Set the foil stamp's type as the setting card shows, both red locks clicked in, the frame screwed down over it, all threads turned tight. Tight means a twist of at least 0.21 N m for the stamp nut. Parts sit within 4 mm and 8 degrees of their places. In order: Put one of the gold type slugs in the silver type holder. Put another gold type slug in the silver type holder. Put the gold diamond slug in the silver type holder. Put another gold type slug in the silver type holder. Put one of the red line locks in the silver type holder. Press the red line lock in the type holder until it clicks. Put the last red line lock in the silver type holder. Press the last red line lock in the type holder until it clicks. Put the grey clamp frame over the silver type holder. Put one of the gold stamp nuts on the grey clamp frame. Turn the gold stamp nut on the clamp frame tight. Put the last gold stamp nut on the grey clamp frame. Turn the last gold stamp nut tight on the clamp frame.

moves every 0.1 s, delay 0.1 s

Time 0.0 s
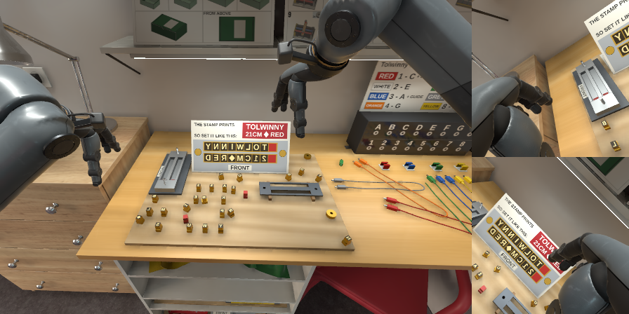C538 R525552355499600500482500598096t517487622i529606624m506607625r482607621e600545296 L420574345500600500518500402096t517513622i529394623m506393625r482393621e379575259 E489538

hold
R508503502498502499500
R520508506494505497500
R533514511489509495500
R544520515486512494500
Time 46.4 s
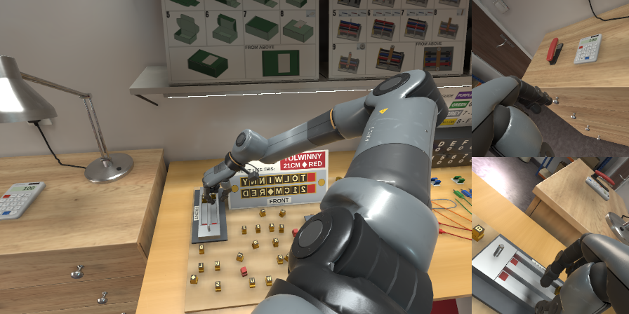C538 R484631367501600502401501484007t517530623i525563625m506543573r487540566e565534332 L361574269500600500577500436096t517513622i529394623m506393625r482393621e386575177 E449538

R536500469499461500500
R537501469499461499500
R537501470499461499500
R536501469500461499500
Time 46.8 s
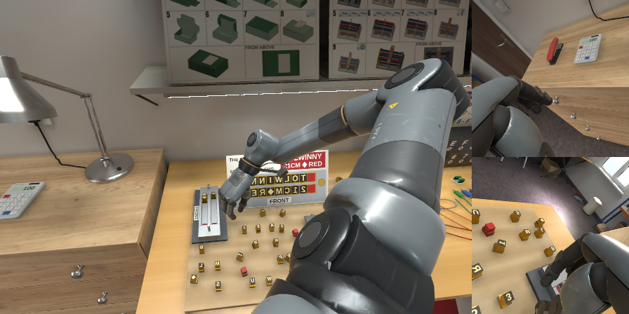C538 R499631354500600502427501432007t517530623i525563625m506544574r487540566e567529329 L361574269500600500577500436096t517513622i529394623m506393625r482393621e386575177 E449538

R536502469500462499500
R536503469499462499500
R536504470499461499500
R536508470500461498500
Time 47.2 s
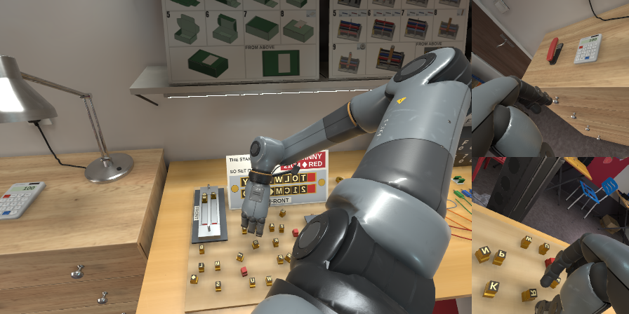C538 R514631340498600502476501403007t517530623i525563625m506544574r487540566e568525326 L361574269500600500577500436096t517513622i529394623m506393625r482393621e386575177 E449538

R535511471500462498500
R527513478500468499500
R517514486500477499500
R508510494500487499500
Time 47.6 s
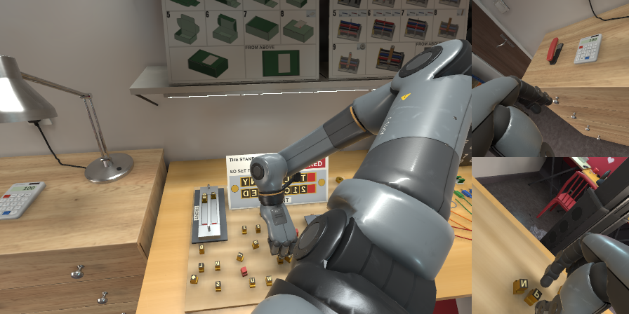C538 R527635328499600501530501404007t517530623i525563625m506544574r487540566e568523325 L361574269500600500577500436096t517513622i529394623m506393625r482393621e386575177 E449538

R503504499
hold
hold
hold
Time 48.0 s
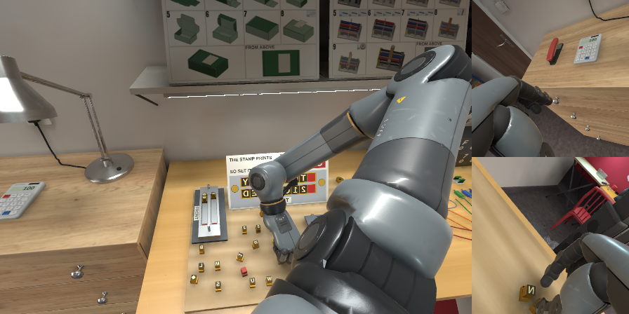C538 R529638326499600500540501409007t517530623i525563625m506544574r487540566e568525326 L361574269500600500577500436096t517513622i529394623m506393625r482393621e386575177 E449538

hold
R505504501t500498500i500502500
R509508502
R508510501
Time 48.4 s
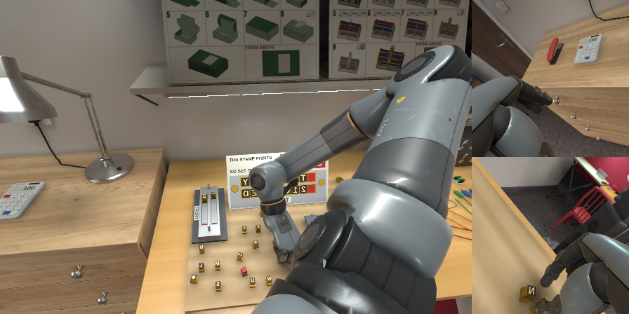C538 R530638326499600501540501408008t517529623i525563625m506544574r487540566e568525326 L361574269500600500577500436096t517513622i529394623m506393625r482393621e386575177 E449538

R505510500
R502509500
R500507500
hold
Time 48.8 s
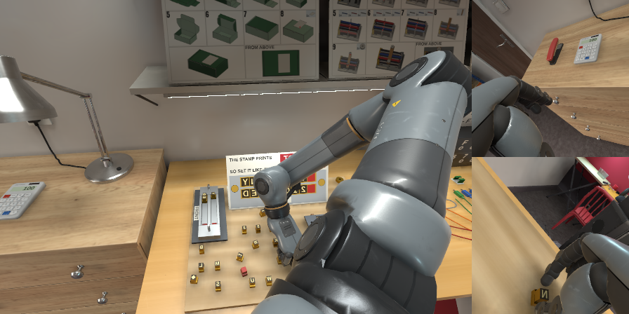C538 R533643326499600500540501408010t517528623i525565625m506544574r487540566e568527327 L361574269500600500577500436096t517513622i529394623m506393625r482393621e386575177 E449538

hold
hold
hold
Rt500503500i500498500
Rt500505500i500496500
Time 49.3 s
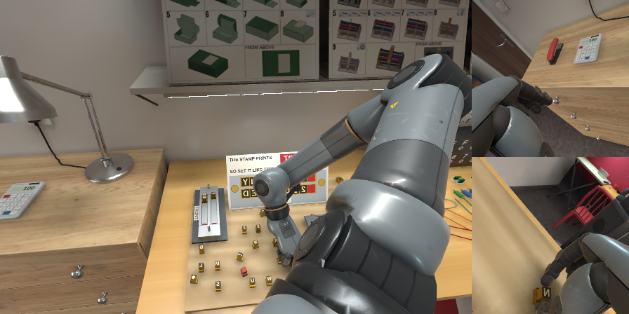C538 R533644326499600501540501408010t517528623i525565625m506544574r487540566e568528328 L361574269500600500577500436096t517513622i529394623m506393625r482393621e386575177 E449538

hold
Rt500504500i500496500
Rt500504500i500496500
Ri500496500
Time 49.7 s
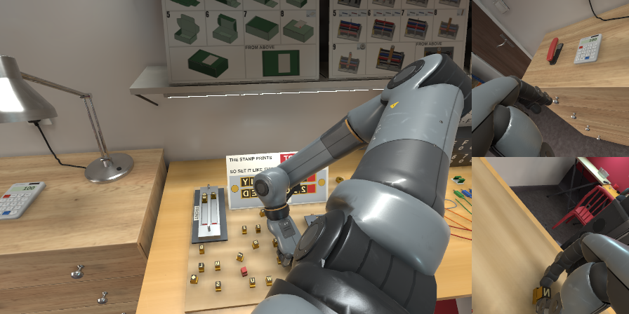C538 R533644326499600501540501408003t517533623i525560625m506544574r487540566e568528328 L361574269500600500577500436096t517513622i529394623m506393625r482393621e386575177 E449538

R500498500t500501500i500499500
R500486500t501506498i500494498m500500499r500500499
R499473501500499500500t501511496i499490495m500500497r500500497
R493470506500495500500t501512496i499488495
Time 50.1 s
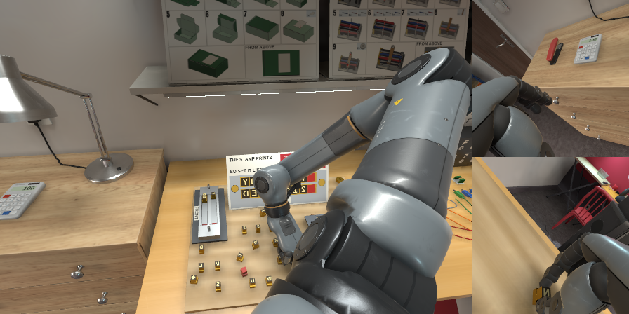C538 R532639326499600501540501409001t517534623i525559625m506544574r487540566e568526326 L361574269500600500577500436096t517513622i529394623m506393625r482393621e386575177 E449538

R484474513500491500500t502512496i499488495m500500497r500500497
R472482525500486500500i499488496m500500497r500500497
R462488535500483500500m500500497
R457493539500482499500m500500497r500500497
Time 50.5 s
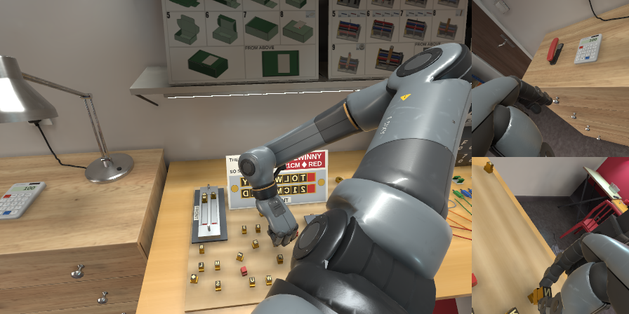C538 R523629335499600500555501416000t516535623i525558624m506544570r487540562e567524327 L361574269500600500577500436096t517513622i529394623m506393625r482393621e386575177 E449538

R455496539500482499500
R455498539501482500500m500500497r500501497
R455499538501482500500
R455500538501482500500
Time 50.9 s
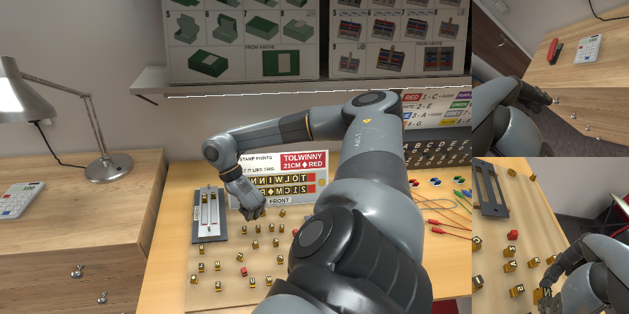C538 R504628351499600499575500434000t516535623i524558624m506544567r487541559e559545338 L361574269500600500577500436096t517513622i529394623m506393625r482393621e386575177 E449538

R455502538501482500500m500500497r500501498e454526517
R455504538501482500500e448511515
R457504537501482500500e446498512
R466505530502485500500e456496507
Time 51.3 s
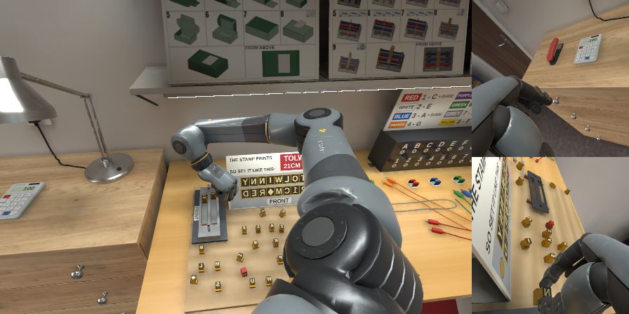C538 R485629368499600498590500456000t515535623i524558624m506544563r487542557e539556346 L361574269500600500577500436096t517513622i529394623m506393625r482393621e386575177 E449538

R476508521502489500500e471500502
R489516511502494500500
R497521504
R501515501
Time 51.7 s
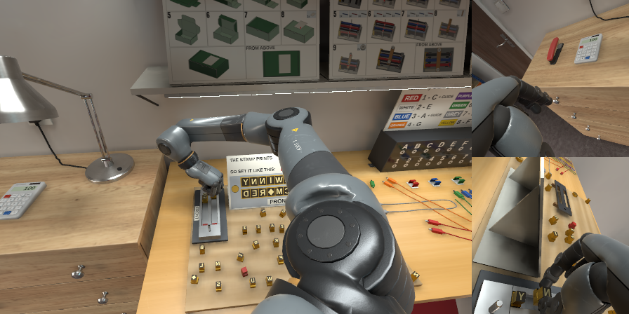C538 R477634376500600499595500469000t515535623i524558624m506544563r487542556e525557348 L361574269500600500577500436096t517513622i529394623m506393625r482393621e386576177 E449538

Rt504511497m500501500r500501500
hold
R500500499
hold
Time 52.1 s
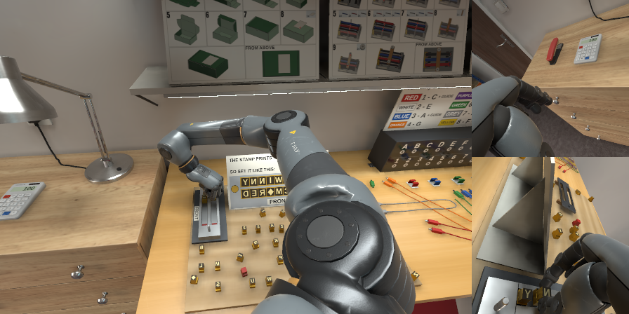C538 R477637376500600500595500469000t516535623i524558624m506545563r486543556e524558348 L361574269500600500577500436096t517513622i529394623m506393625r482393621e386576177 E449538

hold
R500501502500501501500
R500502502500503501500
R500504501
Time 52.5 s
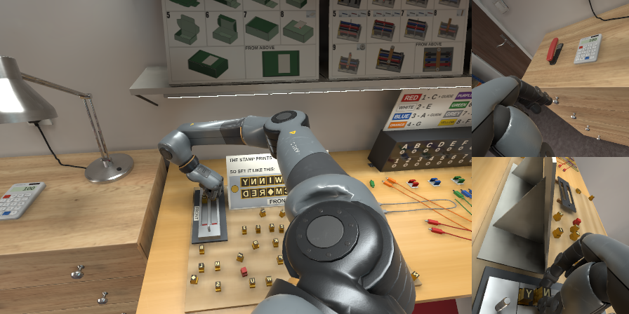C538 R477637376499600500595501468000t516535623i524558624m506545563r486543556e524558348 L361574269500600500577500436096t517513622i529394623m506393625r482393621e386576177 E449538

R500506500
R500507500
R500506501
R500503502
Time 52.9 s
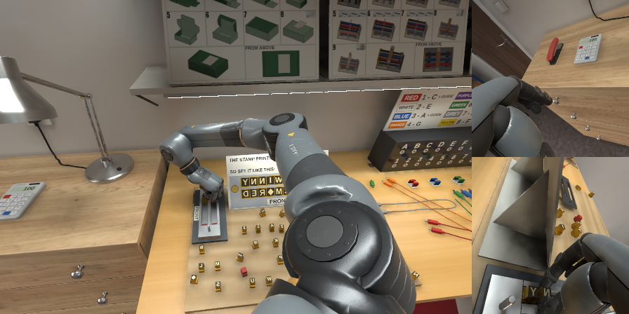C538 R477640376499600500594501466000t516535623i524558624m506545563r486543556e523560348 L361574269500600500577500436096t517513622i529394623m506393625r482393621e386576177 E449538

R500501502
hold
Rt505512496
hold
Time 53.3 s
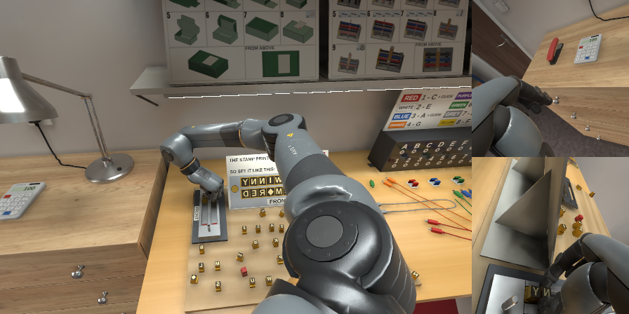C538 R477640377499600500594501466000t516535623i524558624m506545563r486543556e523560348 L361574269500600500577500436096t517513622i529394623m506393625r482393621e386576177 E449538

hold
Rt502506499i499494498
Rt499500500i500499500
Rt499499500i500501500
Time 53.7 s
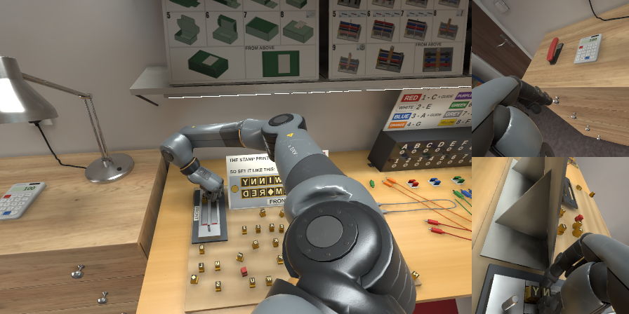C538 R477640377499600500594501466000t516535623i524558625m506545563r486543556e523560348 L361574269500600500577500436096t517513622i529394623m506393625r482393621e386576177 E449538

Rt500499500i500502500
Rt500498500i500503500
hold
Rt501498500i500502500
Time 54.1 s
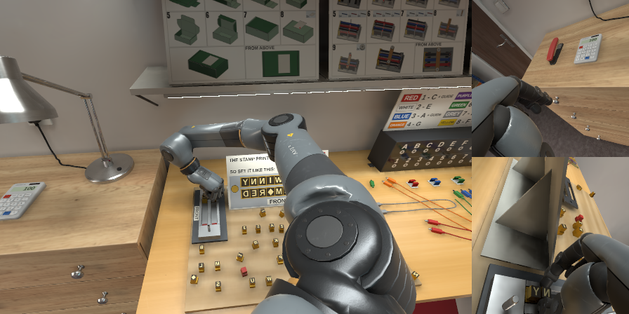C538 R477640377499600500594501466003t515533623i525560624m506545563r486543556e523560348 L361574269500600500577500436096t517513622i529394623m506393625r482393621e386576177 E449538

Rt501498500i500502500
R500495500t501498500
R500484500t500498500
R504479495500499500500t500499500m500500501
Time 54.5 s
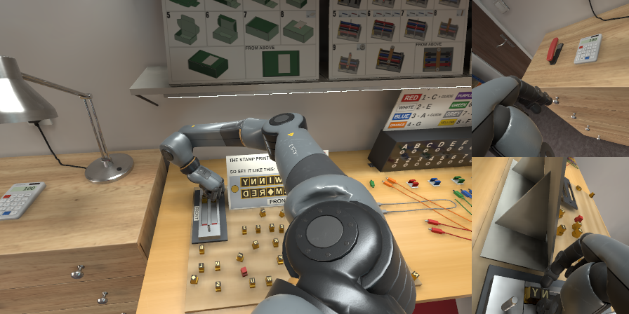C538 R477638377499600500594501467006t516531623i525562624m506545563r486543556e523560347 L361574269500600500577500436096t517513622i529394623m506393625r482393621e386576177 E449538

R511483485500498500500m500499505r500499504
R520490474499496499500m500500506r500499505
R527494465499494499500m500500506r500499505
R531497460500493500500t500499500m500500506r500499505
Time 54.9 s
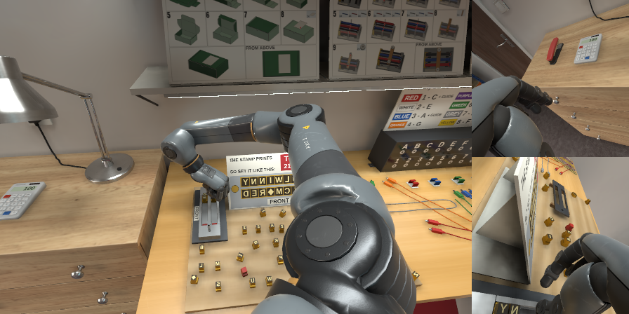C538 R483632369499600500596501471006t516531623i525562624m506545568r487542560e531555348 L361574269500600500577500436096t517513622i529394623m506393625r482393621e386576177 E449538

R532499458500493500500m500499505r500499505
R532500457499494500500m500499504r500499504
R532501458499494500500
R532504458499493499500
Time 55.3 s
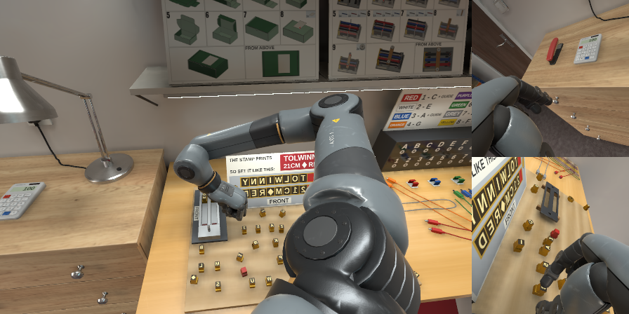C538 R496631351499600500598501481006t516530623i525562624m506544574r487541566e546548344 L361574269500600500577500436096t517513622i529394623m506393625r482393621e386576177 E449538

R532508458499493499500
R527512465499494500500r500500501
R518515477499495500500
R509514488
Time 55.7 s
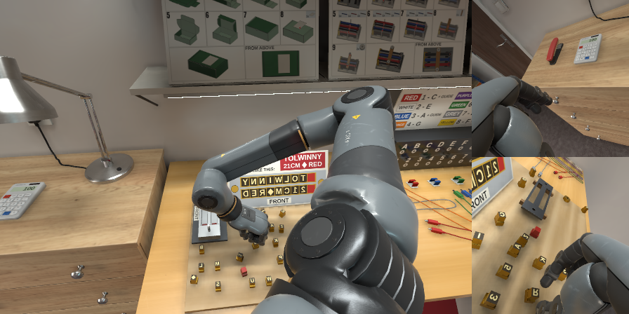C538 R508635334499600500600501491006t516530623i525562624m506544575r487541567e555543340 L361574269500600500577500436096t517513622i529394623m506393625r482393621e386576177 E449538

hold
hold
R500500500
hold
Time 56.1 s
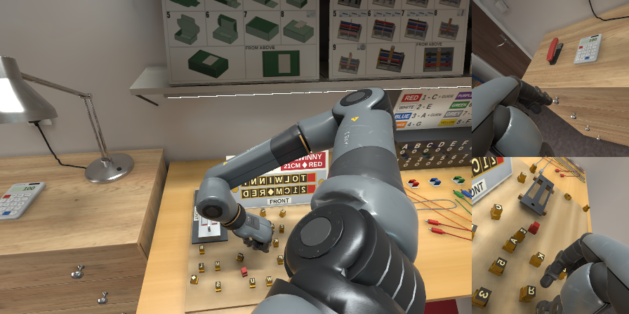C538 R510638332499600499600501492006t516530623i525562624m506544575r487541567e556544340 L361574269500600500577500436096t517513622i529394623m506393625r482393621e386576177 E449538

R501502502t500498500i500503500
R502505507
R503508508
R502511506
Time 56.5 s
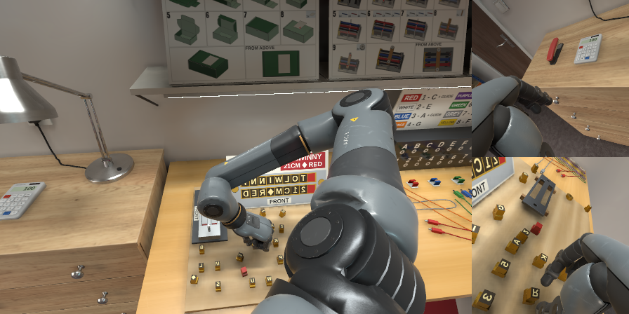C538 R510640334499600499600501492009t516528623i525565624m506544575r487541567e555544340 L361574269500600500577500436096t517513622i529394623m506393625r482393621e386576177 E449538

R501510503
R500508501
R500505500
hold
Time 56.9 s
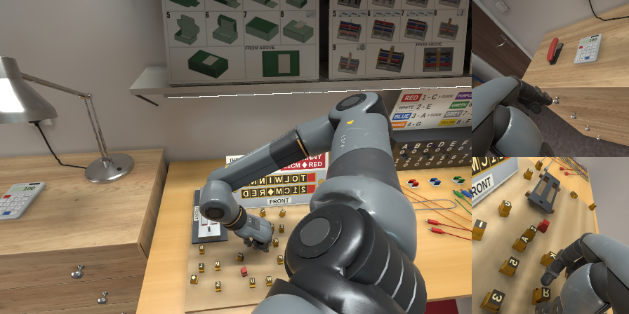C538 R511644335499600499600501492010t516528623i525565624m506544575r487541567e555547341 L361574269500600500577500436096t517513622i529394623m506393625r482393621e386576177 E449538

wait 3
Rt501502500i500499500
Rt501504500i500497500
hold
Rt500503500i500497500
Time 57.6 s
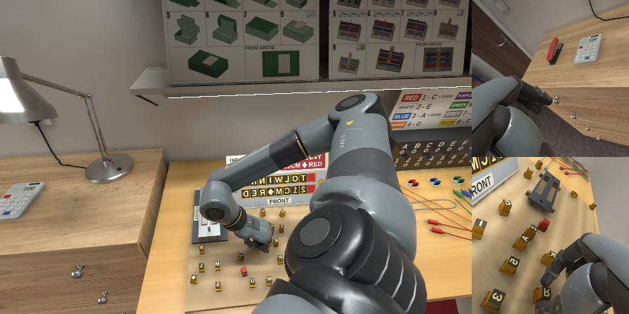C538 R511644335499600499600501492006t517531623i525563625m506544575r487541567e555547341 L361574269500600500577500436096t517513622i529394623m506393625r482393621e386576177 E449538

Rt500503500i500496500
hold
Rt500503500i500496500
Rt500499500i500499500
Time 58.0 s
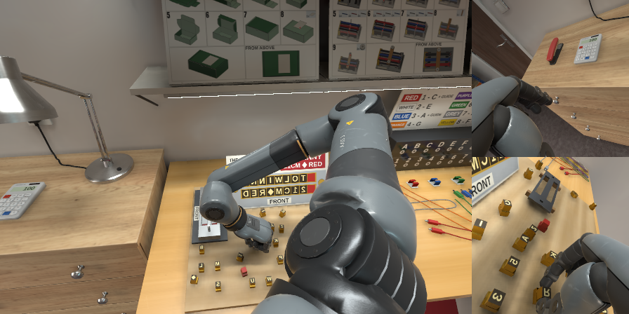C538 R511644335499600499600501492002t517533623i525560625m506544575r487541567e555547341 L361574269500600500577500436096t517513622i529394623m506393625r482393621e386576177 E449538

Rt501504499i500495498m500500499r500500499
Rt501509497i499491496m500500497r500500497
R500497500t501512496i499489496
R500485500m500500497r500500497
R500474500500501500500t502511497m500500497r500500497
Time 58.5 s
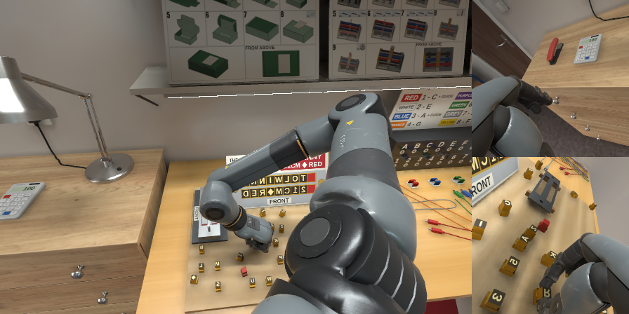C538 R511644335499600499600501492000t516534623i524558624m506544572r487541565e555547341 L361574269500600500577500436096t517513622i529394623m506393625r482393621e386576177 E449538

R499475501500510500500m500500497r500500497
R496482503500520500500i499489496m500500497r500500497
R491486508500530500500
R487488513500537500500m500500497r500500497
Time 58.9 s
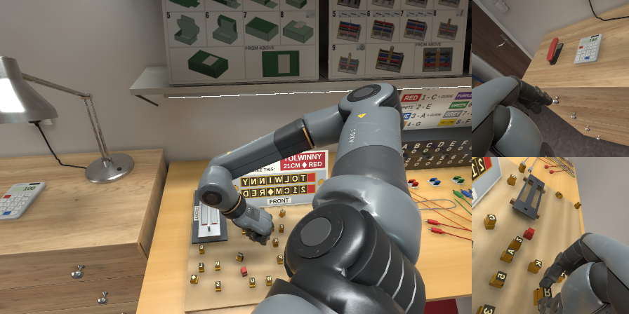C538 R510634336499600500597501477000t516535623i525558624m506544569r487541561e557542339 L361574269500600500577500436096t517513622i529394623m506393625r482393621e386576177 E449538

R484490515499540500500
R483493515499540500500
R483495516500539500500t503511497m500501498r500501498
R483496516500539500500e500499500
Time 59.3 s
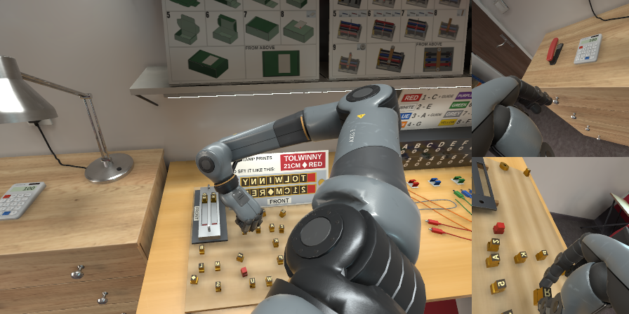C538 R503629342499600500568500427000t516535623i524558624m506544566r487541558e557542339 L361574269500600500577500436096t517513622i529394623m506393625r482393621e386576177 E449538

R482497516500540501500e499499500
R482498517501540501500m500500499r500501499e501499499
R483499516501540500500
R482499516500540500500
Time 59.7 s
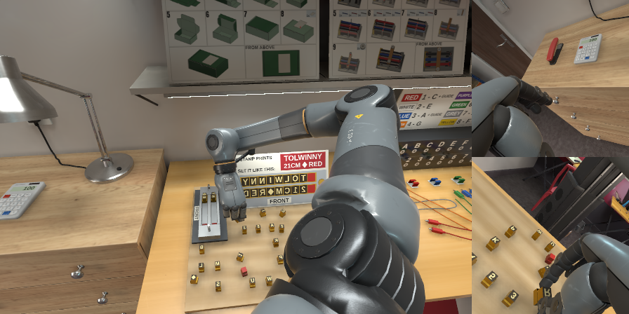C538 R495628350500600500515500401000t516535623i524558624m506545564r487542557e556542339 L361574269500600500577500436096t517513622i529394623m506393625r482393621e386575177 E449538

R482500516500540501500
R482501516501539501500
R482500516501539501500
R482500516501540501500
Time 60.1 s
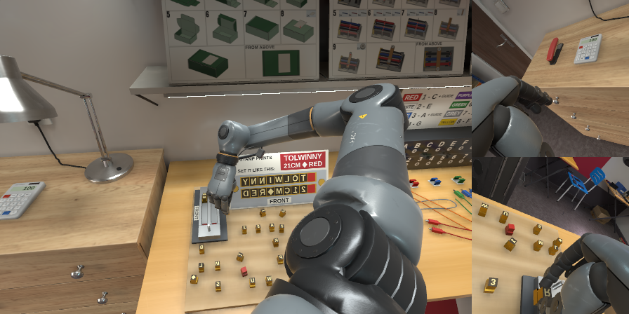C538 R488627357500600501455501411000t516535623i524558624m506545564r486542556e559541338 L361574269500600500577500436096t517513622i529394623m506393625r482393621e386575177 E449538

R482501516501540500500
R483502516500540500500
R482502516501540501500t504511497
R482502515501540501500
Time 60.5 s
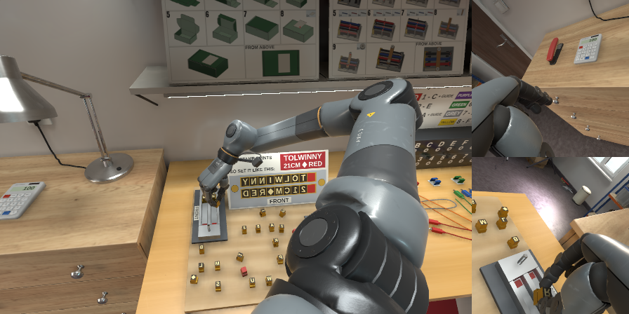C538 R480628365501600500412501452000t516535623i524558624m506545564r486542556e561539336 L361574269500600500577500436096t517513622i529394623m506393625r482393621e386575177 E449538

R482503515501540500500
R483504514501538500500
R486504510501531501500
R490507507501522501500
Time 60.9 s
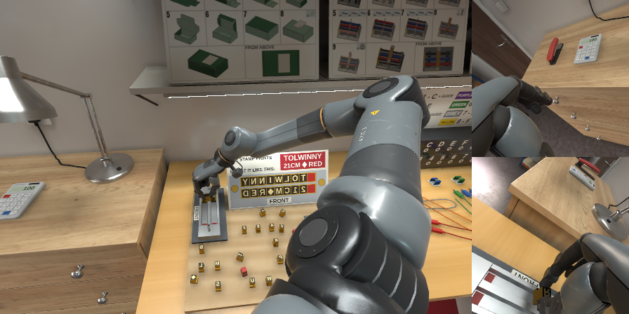C538 R473629373501600500401501510000t517535623i525558624m506545564r486542556e562537335 L361574269500600500577500436096t517513622i529394623m506393625r482393621e386575177 E449538

R495514503501512500500
R499520500
R500514499
hold
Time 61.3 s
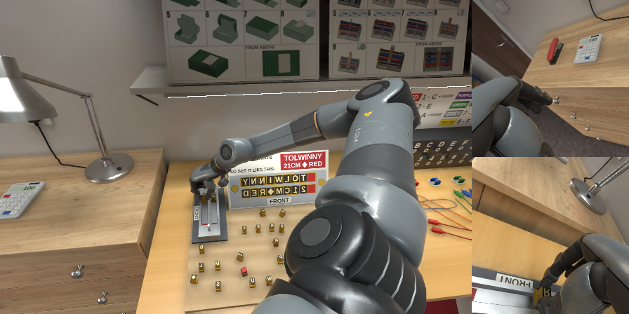C538 R470635375500600501405500531000t517535623i525558624m506545564r486542556e560540337 L361574269500600500577500436096t517513622i529394623m506393625r482393621e386575177 E449538

hold
hold
hold
R500501502500501500500
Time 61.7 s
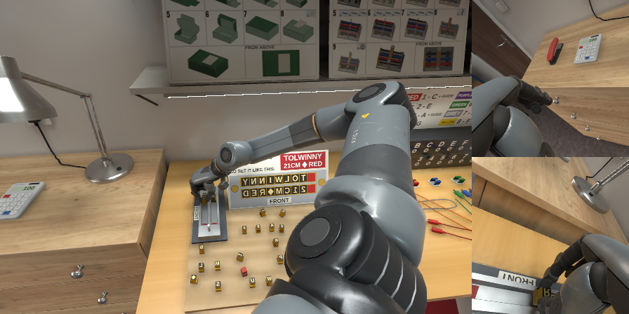C538 R470636374500600501405500531000t517535623i525558624m506545564r486542556e560540337 L361574269500600500577500436096t517513622i529394623m506393625r482393621e386575177 E449538

R500502504500503500500
R500504503
R500506501
R500506500
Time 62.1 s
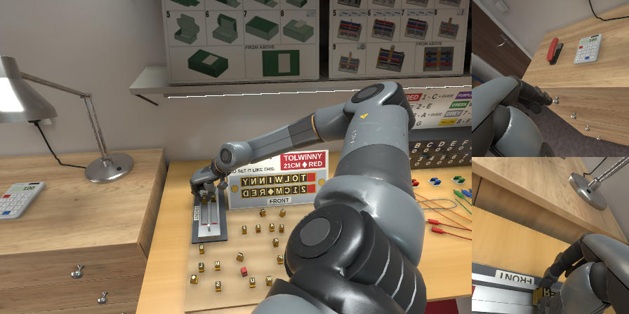C538 R470637375500600501406500533000t517535623i525558624m506545564r486542556e559541337 L361574269500600500577500436096t517513622i529394623m506393625r482393621e386575177 E449538

R500506500
R500504501
R499501502
hold
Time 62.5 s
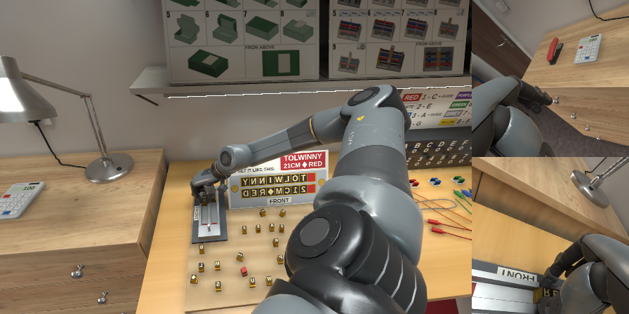C538 R470639376500600501406500533000t517535623i525558624m506545564r486542556e559542338 L361574269500600500577500436096t517513622i529394623m506393625r482393621e386575177 E449538

hold
hold
Rt501506498i499494498
Rt500499500i500499500
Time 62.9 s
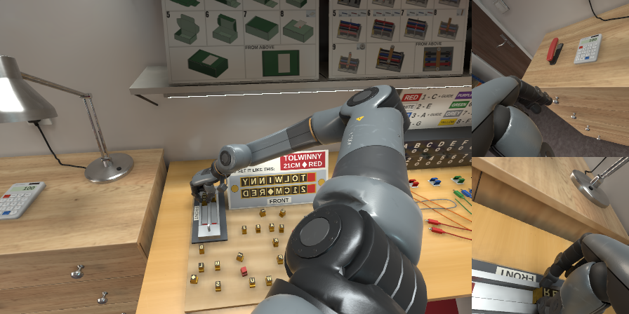C538 R470639376500600501406500533000t517535623i525558624m506545564r486542556e559543338 L361574269500600500577500436096t517513622i529394623m506393625r482393621e386575177 E449538

Ri500501500
Rt500499500i500502500
Rt500498500i500503500
Ri500502500
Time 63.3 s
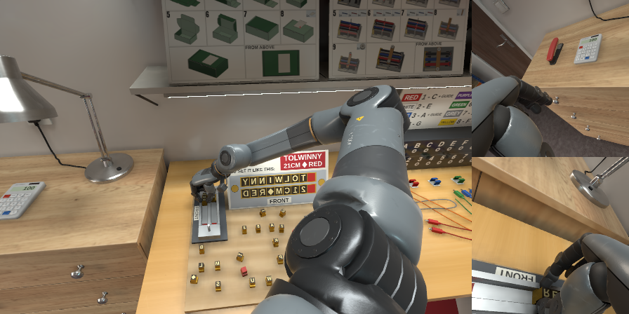C538 R470639376500600501406500533003t516533623i525560625m506545564r486542556e559543338 L361574269500600500577500436096t517513622i529394623m506393625r482393621e386575177 E449538

hold
Rt501499500
R501495500i500501500
R501483500
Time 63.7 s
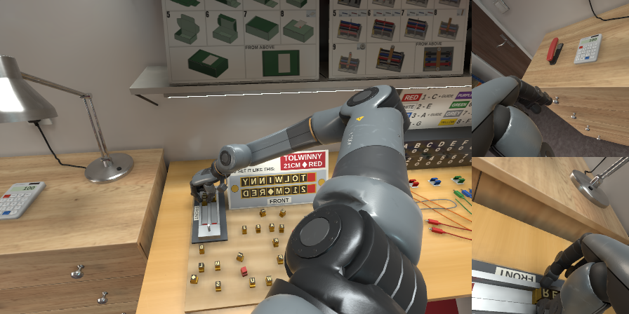C538 R470639376500600501406500533005t517532623i525561624m506545564r486542556e559543338 L361574269500600500577500436096t517513622i529394623m506393625r482393621e386575177 E449538

R507479497t500499500m500499503r500499503
R520485492500498500500m500500506r500498506
R534492486500496500500m500500506r500498508
R545495482500495500500i500501500m500500506
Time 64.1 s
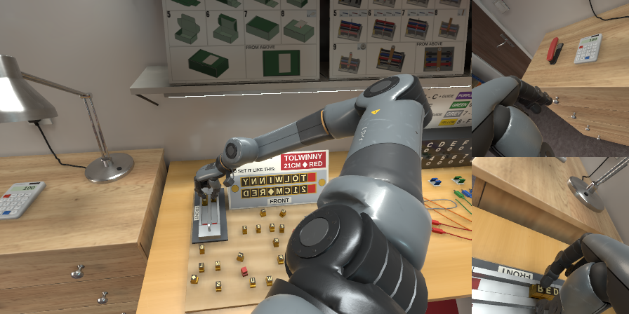C538 R476632374500600501405500531006t517531623i525562624m506544568r487541560e563537335 L361574269500600500577500436096t517513622i529394623m506393625r482393621e386575177 E449538

R552497480500495500500m500500505r500500504e521471471
R555498479500495500500m500500504r500500503
R555498479500495501500
R556500478500495500500
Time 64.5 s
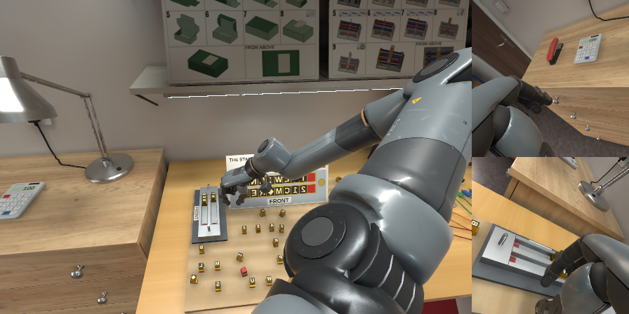C538 R499631365501600502403501524006t517531623i525563624m506544574r487540566e572525322 L361574269500600500577500436096t517513622i529394623m506393625r482393621e386575177 E449538

R555500478500494500500m500500501
R556501478499494499500
R556501479499494499500e513491467
R556500479500494500500e509491470
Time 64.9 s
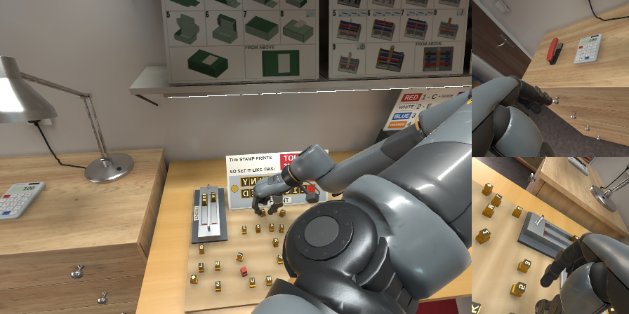C538 R523630355502600501401501516006t517531623i525563624m506544575r487540567e580519306 L361574269500600500577500436096t517513622i529394623m506393625r482393621e386575177 E449538

R555500478499494500500e500485478
R556501478499494499500e491480489
R556501479499494499500e487479498
R556501480500495499500e485482506
